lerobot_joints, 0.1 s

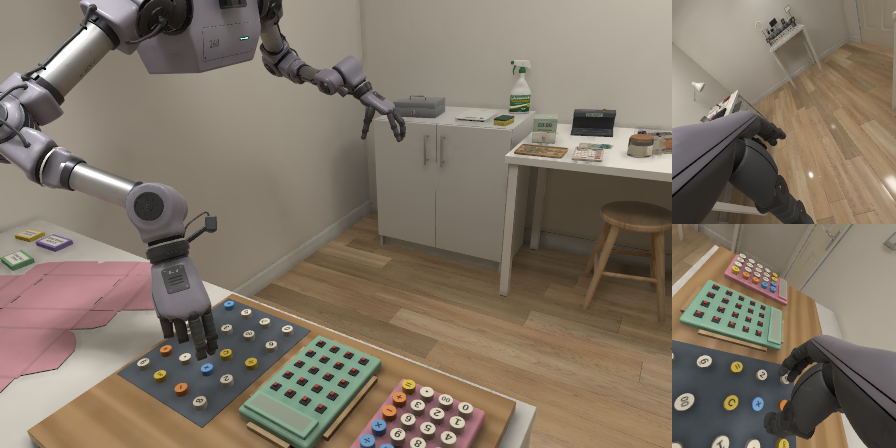R joints -35 55 108 19 -54 67, 307 -534 109, -16 8 -98, 78 -60 -17, 51, tips 15 14 124, 23 80 126, 5 80 125, -11 40 66, -27 38 60. L joints -40 50 136 13 -55 42, 325 366 202, 0 0 -100, -100 0 0, 96, tips 15 12 123, 26 -105 124, 5 -106 125, -16 -106 122, -40 -102 103. Torso joints 692. Base. Camera 800 -1012 588, -39 82 -42, 91 40 -8
{"right_j1.pos": -35.4, "right_j2.pos": 55.0, "right_j3.pos": 108.2, "right_j4.pos": 18.9, "right_j5.pos": -53.9, "right_j6.pos": 67.1, "right_grip.pos": 53, "right_thumb_x.pos": 15.3, "right_thumb_y.pos": 13.6, "right_thumb_z.pos": 124.3, "right_index_x.pos": 23.4, "right_index_y.pos": 79.7, "right_index_z.pos": 125.8, "right_middle_x.pos": 5.0, "right_middle_y.pos": 80.0, "right_middle_z.pos": 125.3, "right_ring_x.pos": -11.3, "right_ring_y.pos": 40.0, "right_ring_z.pos": 65.9, "right_little_x.pos": -27.0, "right_little_y.pos": 37.5, "right_little_z.pos": 59.6, "left_j1.pos": -39.6, "left_j2.pos": 50.2, "left_j3.pos": 135.5, "left_j4.pos": 12.7, "left_j5.pos": -54.9, "left_j6.pos": 42.0, "left_grip.pos": 100, "left_thumb_x.pos": 15.0, "left_thumb_y.pos": 12.0, "left_thumb_z.pos": 123.1, "left_index_x.pos": 25.9, "left_index_y.pos": -105.4, "left_index_z.pos": 124.4, "left_middle_x.pos": 5.0, "left_middle_y.pos": -106.2, "left_middle_z.pos": 125.3, "left_ring_x.pos": -16.1, "left_ring_y.pos": -106.3, "left_ring_z.pos": 121.7, "left_little_x.pos": -39.7, "left_little_y.pos": -102.0, "left_little_z.pos": 103.2, "t1.pos": 692.1, "forward.pos": 0.0, "left.pos": 0.0, "turn_left.pos": 0.0}

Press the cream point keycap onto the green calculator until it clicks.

{"right_j1.pos": -40.2, "right_j2.pos": 47.3, "right_j3.pos": 107.8, "right_j4.pos": 3.6, "right_j5.pos": -51.9, "right_j6.pos": 78.2, "right_grip.pos": 37, "right_thumb_x.pos": 15.3, "right_thumb_y.pos": 20.7, "right_thumb_z.pos": 124.3, "right_index_x.pos": 22.7, "right_index_y.pos": 72.8, "right_index_z.pos": 125.8, "right_middle_x.pos": 5.0, "right_middle_y.pos": 72.3, "right_middle_z.pos": 125.3, "right_ring_x.pos": -11.1, "right_ring_y.pos": 40.4, "right_ring_z.pos": 65.8, "right_little_x.pos": -26.7, "right_little_y.pos": 37.6, "right_little_z.pos": 59.5, "left_j1.pos": -39.5, "left_j2.pos": 50.0, "left_j3.pos": 135.5, "left_j4.pos": 12.6, "left_j5.pos": -54.9, "left_j6.pos": 41.9, "left_grip.pos": 100, "left_thumb_x.pos": 15.0, "left_thumb_y.pos": 11.9, "left_thumb_z.pos": 123.1, "left_index_x.pos": 25.9, "left_index_y.pos": -105.4, "left_index_z.pos": 124.4, "left_middle_x.pos": 5.0, "left_middle_y.pos": -106.2, "left_middle_z.pos": 125.3, "left_ring_x.pos": -16.1, "left_ring_y.pos": -106.3, "left_ring_z.pos": 121.7, "left_little_x.pos": -39.7, "left_little_y.pos": -102.0, "left_little_z.pos": 103.2, "t1.pos": 692.2, "forward.pos": -0.1, "left.pos": -0.1, "turn_left.pos": 0.0}
